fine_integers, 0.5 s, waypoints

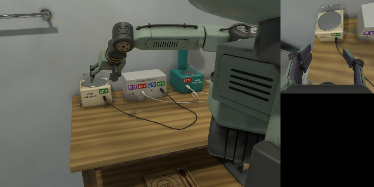R 810 28 181, 71 3 -71, -20 -95 -25, 80. Base. Camera 32 341 458, 78 -48 -39, -54 -84 -3
80950,2831,18122,-27353,4297,-11257,8024,0,0,0

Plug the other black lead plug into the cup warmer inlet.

done
